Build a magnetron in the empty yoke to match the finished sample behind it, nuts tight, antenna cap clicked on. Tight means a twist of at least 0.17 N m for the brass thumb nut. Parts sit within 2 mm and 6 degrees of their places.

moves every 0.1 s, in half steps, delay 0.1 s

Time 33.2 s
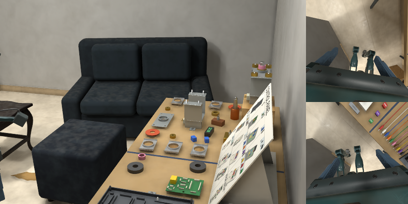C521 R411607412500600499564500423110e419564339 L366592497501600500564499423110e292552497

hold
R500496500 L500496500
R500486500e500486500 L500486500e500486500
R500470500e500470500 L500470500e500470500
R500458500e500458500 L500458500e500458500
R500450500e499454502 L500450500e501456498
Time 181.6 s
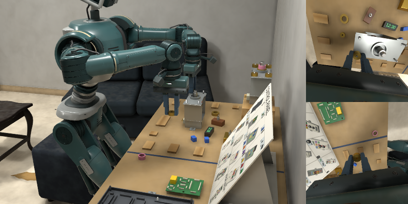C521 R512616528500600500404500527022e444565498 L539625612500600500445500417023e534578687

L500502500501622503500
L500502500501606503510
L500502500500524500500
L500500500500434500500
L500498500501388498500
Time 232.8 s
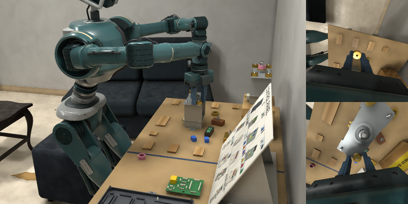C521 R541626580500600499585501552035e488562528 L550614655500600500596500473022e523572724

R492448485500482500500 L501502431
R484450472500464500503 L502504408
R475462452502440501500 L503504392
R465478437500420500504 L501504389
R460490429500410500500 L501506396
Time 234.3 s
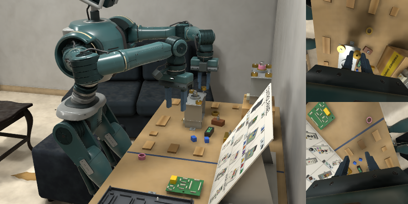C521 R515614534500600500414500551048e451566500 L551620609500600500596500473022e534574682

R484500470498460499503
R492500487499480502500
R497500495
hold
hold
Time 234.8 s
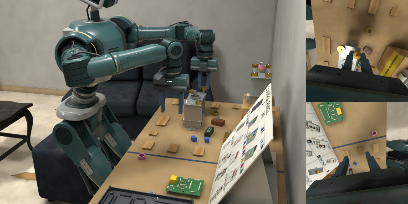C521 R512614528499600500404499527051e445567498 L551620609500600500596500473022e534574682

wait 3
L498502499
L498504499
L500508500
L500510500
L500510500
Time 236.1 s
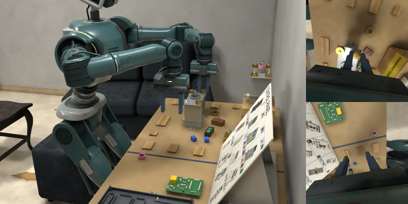C521 R512614528499600500404499528051e445567498 L551624609500600500596500473022e534576682

hold
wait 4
L500500500500508500500
L500500500500546500500
L500500500500588500500
L500500500500608500500
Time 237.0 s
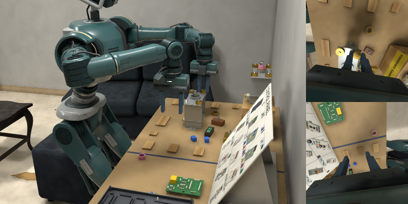C521 R512614528499600500404499528051e445567498 L551624609500600500588500452022e534576682

L500500500499612502500
L500500500499612502500
L500500500499612502500
L500500500501612503500
L500500500501612503500
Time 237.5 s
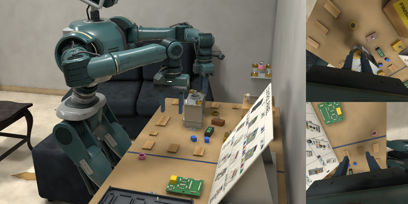C521 R512614528499600500404499528051e445567498 L551624609500600500505500400022e534575682

L500500500499614502500
L500500500499614502500
L500500500499612502500
L500500500499598502511
L500500500500518500500
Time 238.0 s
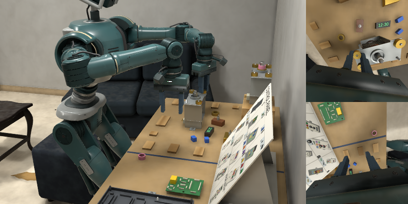C521 R512614528499600500404499528051e445567498 L551624609500600500417500444022e534575682

L500500500500432500500
L500500500500388500500
L500500500500378500500
L500500500501376498500
L500500500501378498500
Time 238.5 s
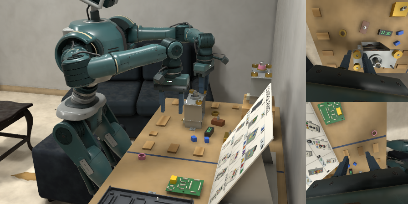C521 R512614528499600500404499528051e445567498 L551624609500600500473500404033e534575682

L498500499500378500500
L500502500500378500500
L500502500501378498500
L500500500501378498500
L500500500501380498500
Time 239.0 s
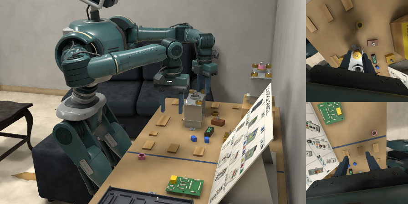C521 R512614528499600500404499528051e445567498 L551624609500600500575500434033e534576682

L500500500501380498500
L500500500501378498500
L500500500499378497500
L500500500499378497500
L500500500500378500500
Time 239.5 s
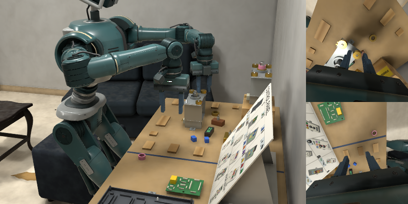C521 R512614528499600500404499528051e445567498 L551624609500600500596500528033e534577682

L500500500500376500500
L500500500501378498500
L500500500501378498500e501494498
L500500500501378498500
L500498500501378498500
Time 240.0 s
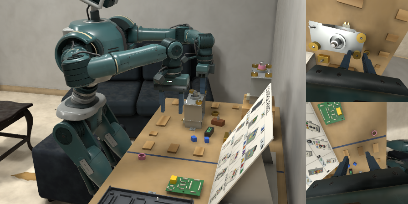C521 R512614528499600500404499528051e445567498 L551624609500600500506500600033e534576682

L500500500500378500500
L500500500500378500500
L500500500501380498500
L500500500501378498500
L500500500501394498479
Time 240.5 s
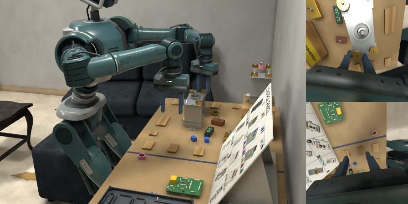C521 R512614528499600500404499528051e445567498 L551624609500600500419500558033e534577682

L500500500500478500500
L500500500499568502500
L500500500499612502500
L500500500499622502500
L500500500499622502500
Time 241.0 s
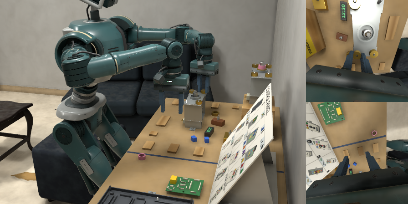C521 R512614528499600500404499528051e445567498 L551624609500600500427500569022e534577682

L500500500499622502500
L500500500500622500500
L500500500500622500500
L500500500501622503500
L500500500501622503500
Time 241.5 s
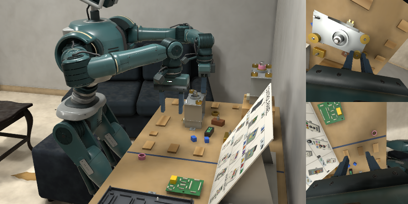C521 R512614528499600500404499528051e445567498 L551624609500600500531500595022e534576682

L500500500499622502500
L500500500499622502500
L500500500499622502500
L500500500499622502500
L500500500499620502500
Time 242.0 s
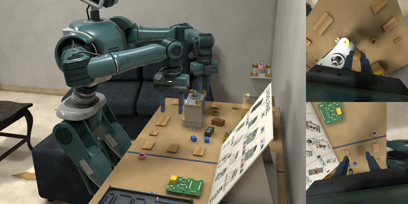C521 R512614528499600500404499528051e445567498 L551624609500600500597500525022e534576682

L500500500499622502500
L500502500501622503500
L500502500501622503500
L500502500501622503500
L500502500501622503500
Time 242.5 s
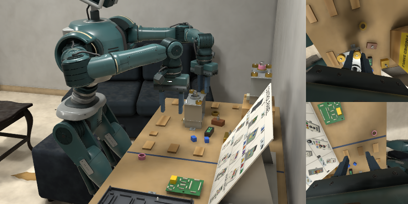C521 R512614528499600500404499528051e445567498 L551624609501600499556499417022e534576682

L500502500501622503500
L500502500501622503500
L500502500501624503500
L500502500501622503500
L500502500502622501500
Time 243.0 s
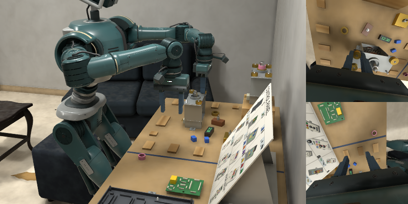C521 R512614528499600500404499528051e445567498 L551624609500600499460499409022e534575682

L500502500502614501500
L500502500502572501500
L500502500500528500500
hold
hold
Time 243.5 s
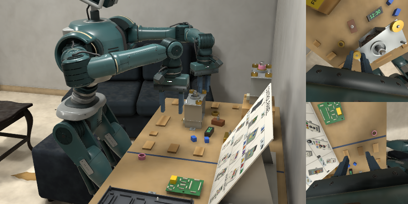C521 R512614528499600500404499528051e445567498 L551624609500600500407500463022e534575682

L500502500500452500511
L500500500500406500500
L500500500500386500500
L500500500501386498500
L500500500501386498500
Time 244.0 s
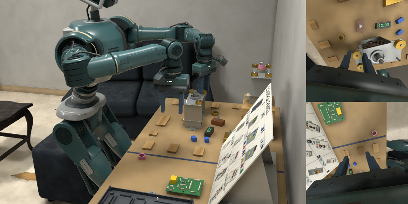C521 R512614528499600500404499528051e445567498 L551624609500600500447500415033e534576682

L500500500501386498500
L500500500500388500500
L500500500500388500500
L500500500501386498500
L500500500501386498500
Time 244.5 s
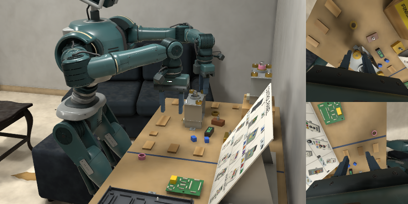C521 R512614528499600500404499528051e445567498 L551624609500600500547500412033e534576682

L500500500501388498500
L500500500501386498500
L500500500499386497500
L500500500499388497500
L500500500500388500500
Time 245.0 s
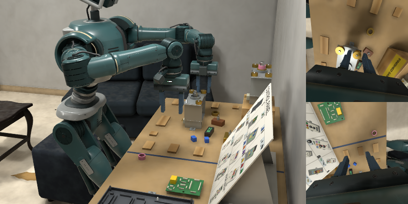C521 R512614528499600500404499528051e445567498 L551624609500600500600500496033e534577682

L500500500500386500500
L500500500501386498500
L500500500501388498500
L500500500501388498500e501492498
L500500500501386498500
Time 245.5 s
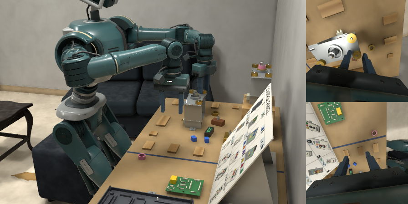C521 R512614528499600500404499528051e445567498 L551625609500600500562500578033e534577682

L500498500501386498500
L500500500500386500500
L500500500498388499500
L500500500501388498500
L500500500501388498500
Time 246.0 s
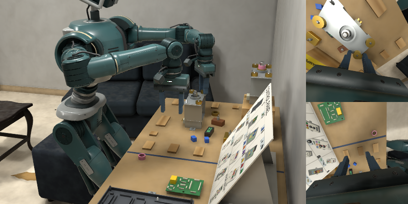C521 R512614528499600500404499528051e445567498 L551624609500600500454500589033e534577682

L500500500501386498500
L500500500500386500500
L500500500500402500479
L500500500500484500500
L500500500500570500500
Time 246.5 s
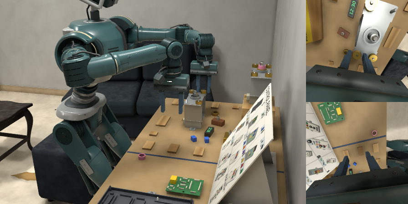C521 R512614528499600500404499528051e445567498 L551624609500600500401500517033e534577682

L500500500499614502500
L500500500499622502500
L500500500500622500500
L500500500500620500500
L500500500499622502500
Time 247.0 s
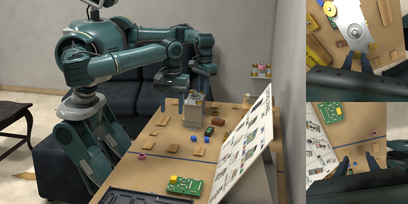C521 R512614528499600500404499528051e445567498 L551624609500600500453500588024e534577682

L500500500499622502500
L500500500499622502500
L500500500500622500500
L500500500499622502500
L500500500499622502500
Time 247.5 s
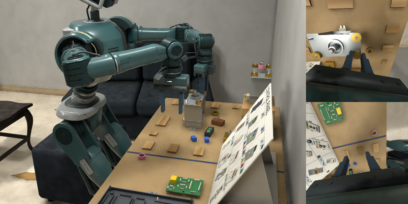C521 R512614528499600500404499528051e445567498 L551625609500600500568500573023e534576682

L500500500499622502500
L500500500499622502500
L500500500499622502500
L500500500499622502500
L500500500499622502500
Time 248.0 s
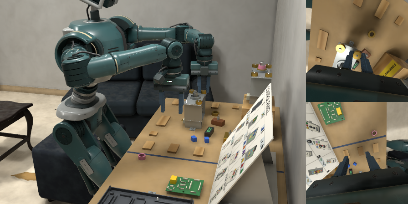C521 R512614528499600500404499528051e445567498 L551625609501600500596499471023e534576682

L500502500501622503500
L500502500501622503500
L500502500501622503500
L500502500501622503500
L500502500501620503500
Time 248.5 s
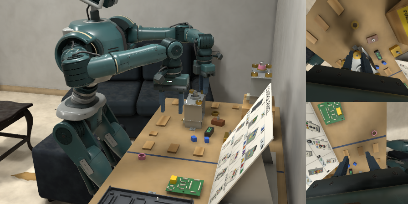C521 R512614528499600500404499528051e445567498 L551625609501600499515499401023e534576682

L500502500501622503500
L500502500501624503500
L500502500502622501500
L500502500500606500510
L500502500500522500500
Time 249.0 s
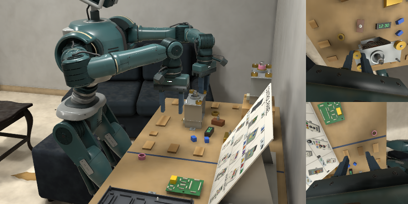C521 R512614528499600500404499528051e445567498 L551625609500600500424500434023e534575682

L500500500501432498500
L500498500501388498500
L500498500501380498500
L500500500500378500500
L500500500500378500500
